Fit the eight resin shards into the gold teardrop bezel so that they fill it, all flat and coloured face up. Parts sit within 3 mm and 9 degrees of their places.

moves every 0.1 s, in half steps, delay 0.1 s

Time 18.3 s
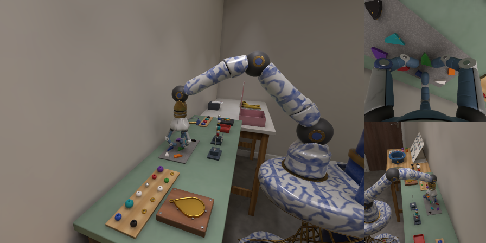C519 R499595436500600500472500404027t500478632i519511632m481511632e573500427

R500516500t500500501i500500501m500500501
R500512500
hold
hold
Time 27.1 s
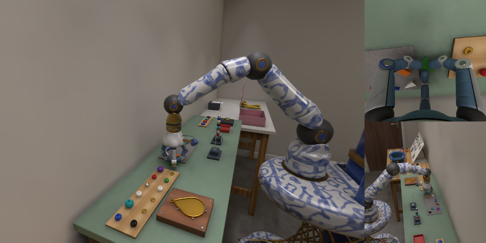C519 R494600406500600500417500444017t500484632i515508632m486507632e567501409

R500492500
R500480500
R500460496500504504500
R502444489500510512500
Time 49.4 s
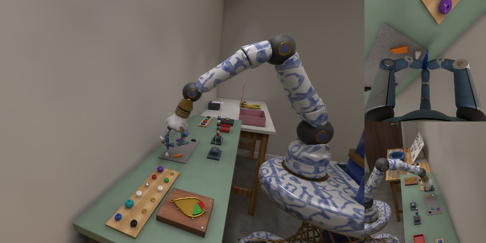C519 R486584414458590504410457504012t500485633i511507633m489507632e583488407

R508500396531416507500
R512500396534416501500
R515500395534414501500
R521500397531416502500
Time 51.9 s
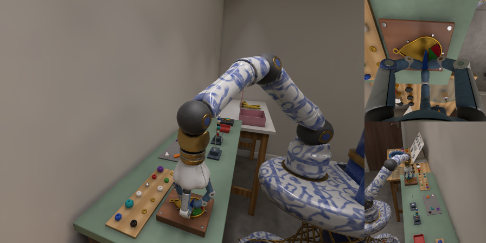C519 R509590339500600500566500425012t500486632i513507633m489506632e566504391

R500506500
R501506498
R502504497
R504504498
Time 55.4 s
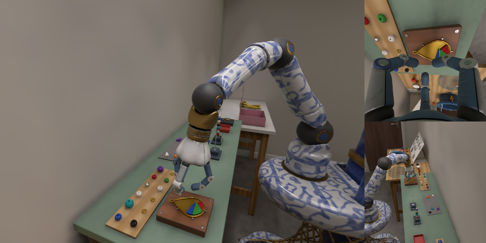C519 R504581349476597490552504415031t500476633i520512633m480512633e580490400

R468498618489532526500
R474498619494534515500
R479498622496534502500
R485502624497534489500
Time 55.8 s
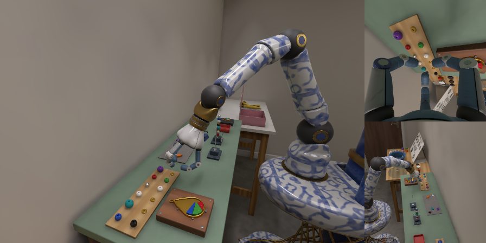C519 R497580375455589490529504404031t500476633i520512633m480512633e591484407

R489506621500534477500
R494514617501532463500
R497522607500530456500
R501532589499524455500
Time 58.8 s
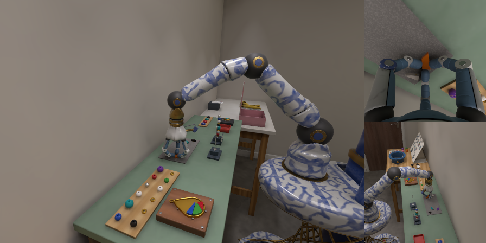C519 R496598418500600500488500401016t500484633i515509633m487507633e570502422

hold
Rt500502499
Rm501500500
R500498500i498497498m500500501
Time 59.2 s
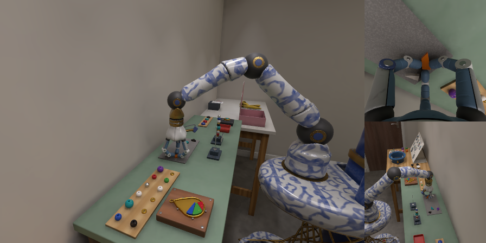C519 R496598418500600500488500401016t500484633i514509633m487507632e570502422

R500492500
R498482499t500502498m501499499
R499466495500498504500
R499452486500498512500
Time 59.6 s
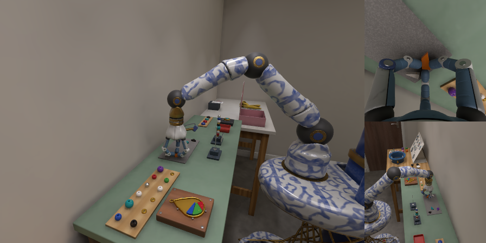C519 R496596418500600500488500401016t500484633i514509633m487507632e570501422

R500452465502494529500
R497460438502490543500
R498468408500488547500
R500478386496484546500
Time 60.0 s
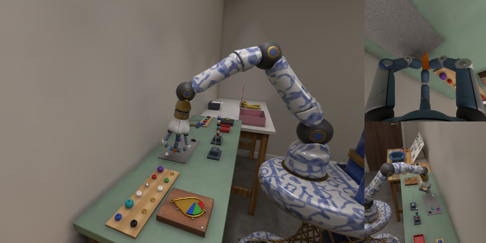C519 R495587410479598501493500400016t500484632i515508633m487507632e581491418

R505488369493480535500
R511494363493478519500
R515500360496478502500i497497497
R523502363498480487500
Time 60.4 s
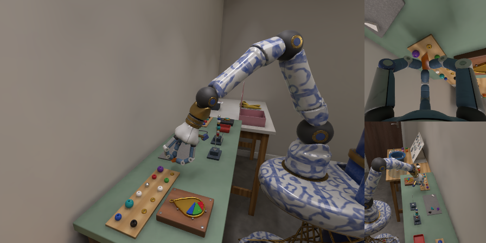C519 R495583382455589493508496400016t500484632i515508633m487507632e589485408

R529506368503480472500
R529512380511482458500
R524516403516486454500
R521518429516490456500
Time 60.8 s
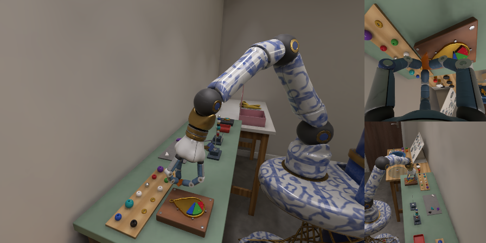C519 R502585353475596491522497402016t500484632i515508632m487507632e579491399

R514520460511494469500
R508522482506496482500
R504512493502498492500i497497498m500501500
R501504498
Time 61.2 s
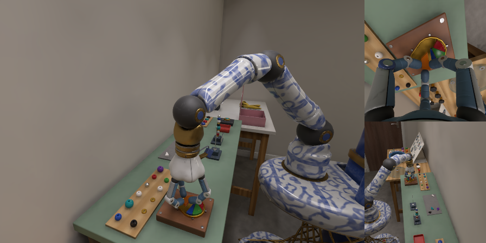C519 R506589342499600499527500404016t500484632i515508632m487507632e567502391

hold
Rm501499499
hold
hold
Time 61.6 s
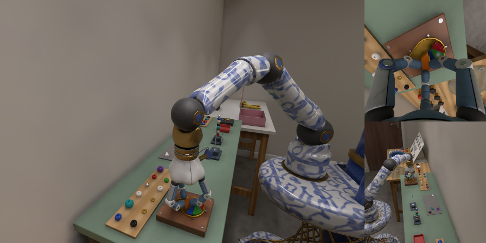C519 R506590342500600500527500404016t500484632i515508632m488507632e566503390

R499502502
R499506502
R499510502500502500500
R501508498
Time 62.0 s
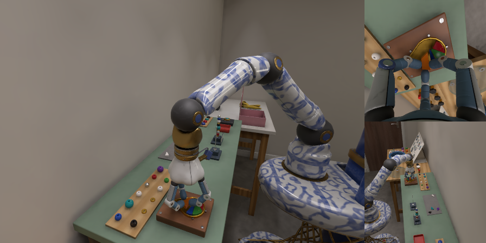C519 R506590342500600500527500404016t500484632i515508632m487507631e566503390

R502504497
R502502497
R501504498
hold
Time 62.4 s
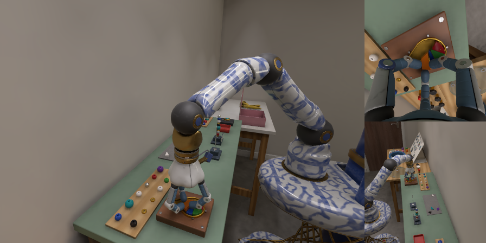C519 R506592342500600500526500403016t500484632i515508632m487507631e566504390

R500502500
R500504500
R500506500
R500504500
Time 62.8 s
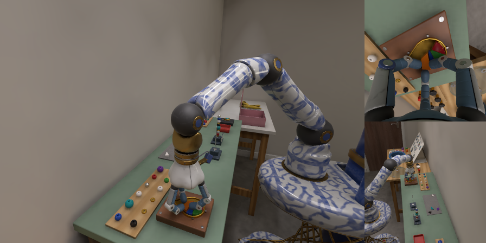C519 R506593342500600500526500403016t500484632i515508632m487507631e566504390

R500498500
hold
R500500500
hold
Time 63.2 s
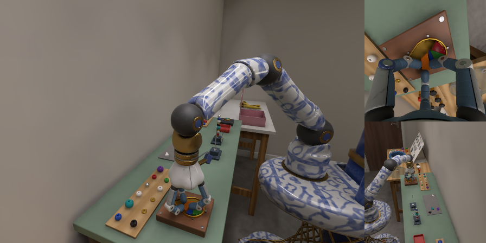C519 R506593342500600500526500403016t500483632i515508632m487507631e566504390

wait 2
R500498500t500502499i499498499m501500500
Rt500501500i500499500m501500500
R500494500t500499500i501500500m499500500
R500490500t500498500i501501500m498501500
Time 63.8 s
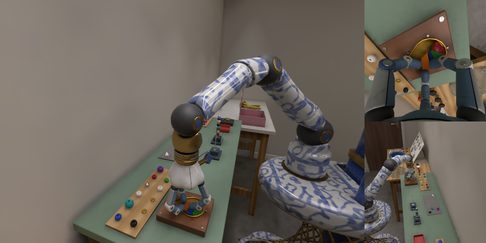C519 R506593342500600500526500403016t500483633i515508632m488507631e566504390

R500482500t500497500i502502500m497501500
R502474501t500496500i503502500m495503501
R502474501
R500480500
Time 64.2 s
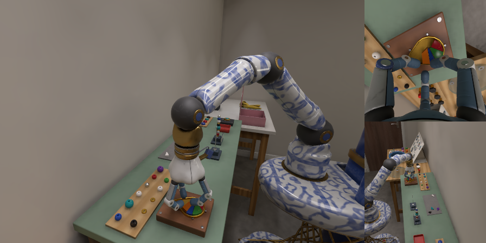C519 R506588341500600500526500403023t500480633i517510632m484509632e567503390

R500488500
Rm499501500
hold
hold
R497488505500500504500t500499500i501501500m499501500
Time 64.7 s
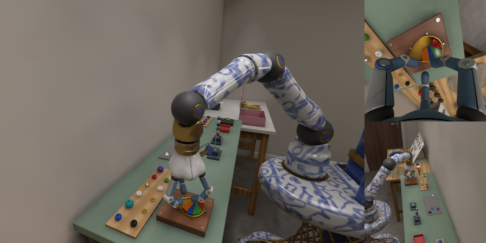C519 R506586341500600500526500403027t500479632i518510632m482510632e567502390

R495476513497502510500
R491476534491506520500
R484480555487510530500
R477484582485516538500
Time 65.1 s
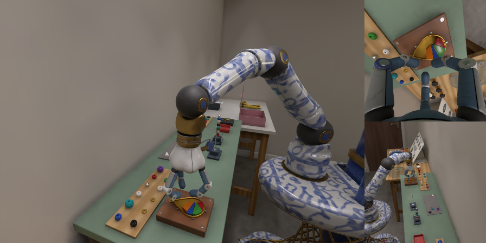C519 R504583345492600496524499403029t500478632i519511632m481511632e572497394

R473488605485520542500
R475492622489522538500
R477496626494522529500
R481500631498524520500
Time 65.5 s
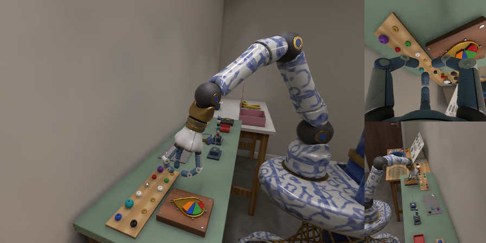C519 R498580367463592490511494401029t500478632i519511632m481511632e587486404

R489500630500524507500
R496500630503524502500
R502498631504524500500
R511498627504524498500
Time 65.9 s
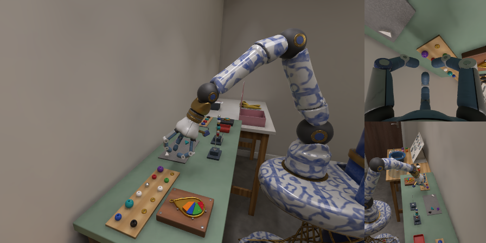C519 R495580396453588497494494400029t500478632i519511632m481511632e593483411

R517500628501524494500
R523502627500524484500
R527506625499524474500
R532514616495524465500
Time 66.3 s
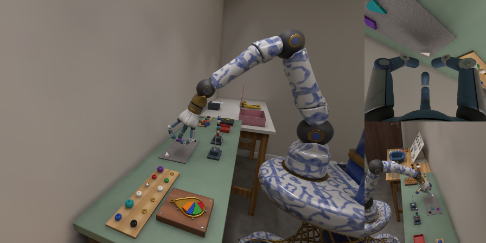C519 R499580425459591506475495403029t500478632i519511632m481511632e595483417

R533522605489522459500
R528530583489516459500
R524538563489512463500
R514542536492508474500
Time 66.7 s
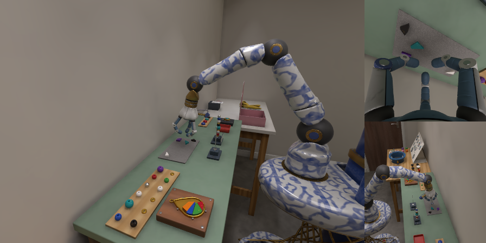C519 R506585448488599504460499408029t500478632i519511632m481511632e587491428

R508540518496504486500
R501524505
hold
R500500500
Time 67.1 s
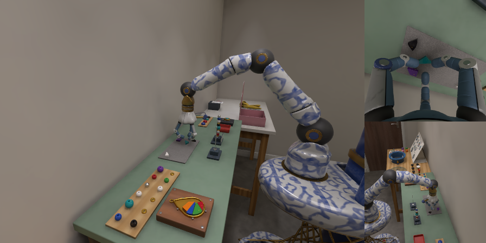C519 R509593453500600500456500410029t500478632i519511632m481511632e580497433

hold
hold
R500506500t500503500i498499500m502499500
R500514500500498500500t500502499i498499499m502499499
R501518498t500503499i496498498m504498498
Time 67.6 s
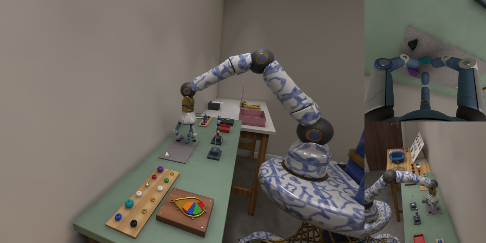C519 R509593453500600500456500410028t500478632i519511632m481511632e580497433

R503520499t500499500i500499500m500499500
R502516501t500501499i498498499m502498499
R500512500t500501501i500500501m500500501
Rt500501500i499500500m501500500
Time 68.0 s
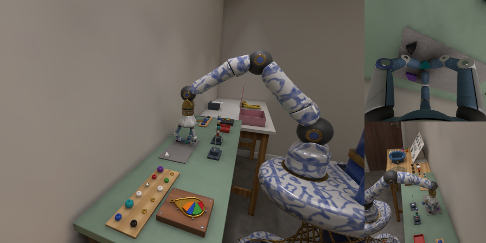C519 R509597453500600500457500410023t500480632i517509631m483509632e579499434

Rt500502500i497499499m503499499
Rt500500501i500500501m500500501
hold
R500500500t500502500i499499501m501499501
Rt500505500i496498501m504498501
Rt500505500m504498500
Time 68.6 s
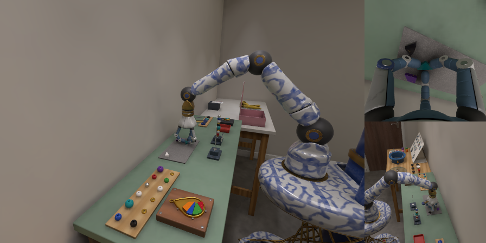C519 R509598453500600500457500410021t500481633i516509632m484509632e579499434

Rt500504500i496497500m504497500
Rt500499500i495497500m501499500
Rt500501499i497498498m503498498
Rt500503497i496498496m505498496
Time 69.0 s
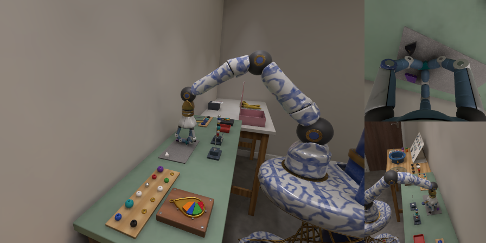C519 R509598453500600500457500410014t500485633i512507634m487507634e579499434

hold
Rt500503498
hold
hold
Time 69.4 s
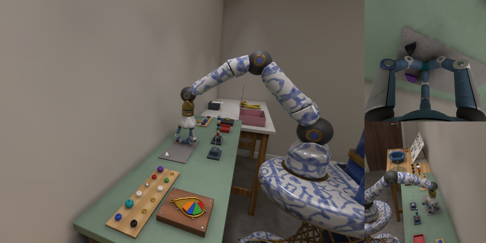C519 R509598453500600500457500410014t500485632i512507633m487508633e579499434

R500492500m505497497
R500482500
R498464496501500503500
R492452490502500508500
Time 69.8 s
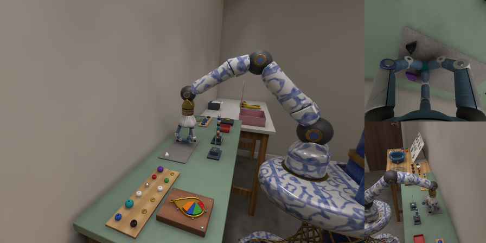C519 R509596453500600500457500410014t500485632i512507633m487508633e579498434

R480452474507500520500
R465462456511500532500
R452470432509500540500
R441478410507500543500
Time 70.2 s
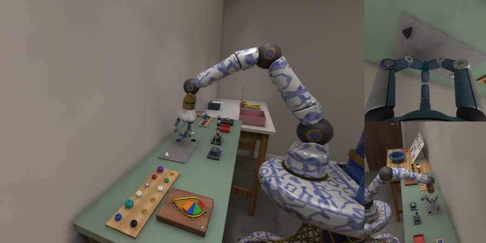C519 R504587447485599505457498410014t500485632i512507633m487508633e585491428

R442488394504498541500
R445494380498498536500
R456498374491498523500
R468500372487498511500
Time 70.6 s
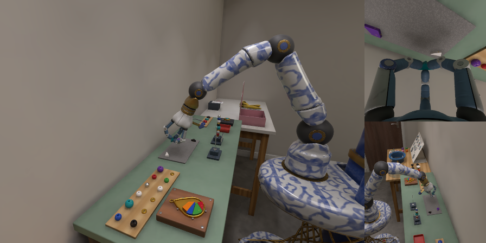C519 R490583425457590508460488409014t500485632i512507633m487508633e588487417

R480500368485496505500
R491500365486496501500
R504500366487496499500
R515500367487496495500
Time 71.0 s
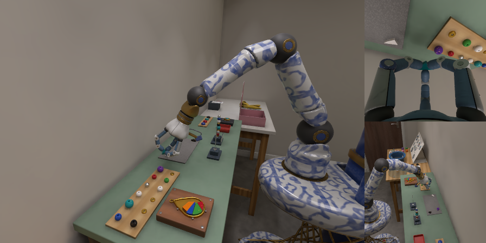C519 R485583395452588498462477410014t500485632i512507633m487508633e585487408

R529500371490498482500
R539502374494498471500
R546508386500498461500
R550512399506500457500
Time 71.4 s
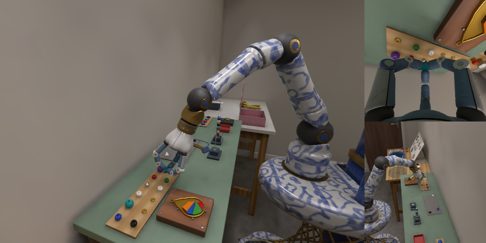C519 R492584366464593491460476411014t500485632i512507633m487508633e582489399

R546516418511500458500i497499498m505496496
R536518442511500462500
R522520467508500475500
R511520485505500487500
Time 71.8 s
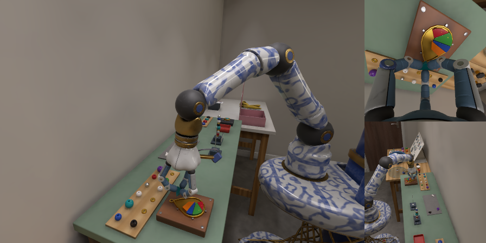C519 R503587348494600498456495411014t500485632i512507633m487508633e572498389

R505512496
hold
hold
hold
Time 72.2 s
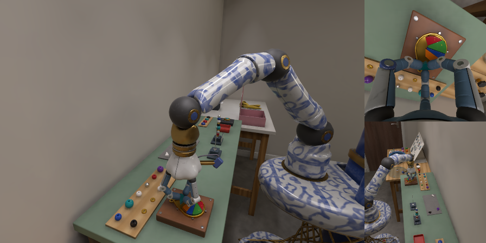C519 R504590346500600500455500410014t500485632i512507633m487508633e569501387

R500502500
R500506500
R502510501
R503508499
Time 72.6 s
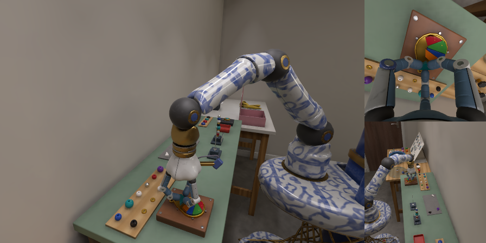C519 R504591346500600500455500410014t500485632i512507633m487508633e569501387

R504504500
R504502500
R503500499
R503500499
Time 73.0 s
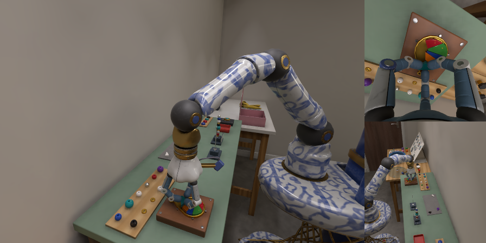C519 R505592346500600500455500410014t500485632i512507633m487508633e569501387

R503502499
R500504500
hold
R499504502i498499499
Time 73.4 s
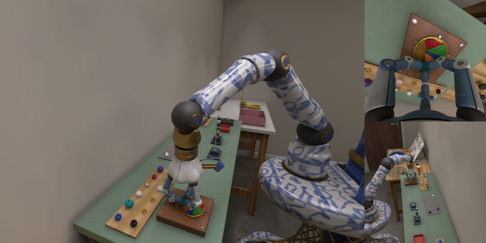C519 R505592346500600500455500410014t500485632i512507633m487508633e569501387

R502506501
R502506501
R500498500
hold
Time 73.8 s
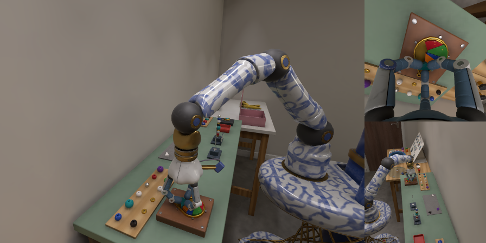C519 R505593346500600500455500410014t500485633i512507632m486507633e569501387

R500500500
hold
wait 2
R502498501t500502499i499499499m503498497
Rt500501500i499500500m501500500
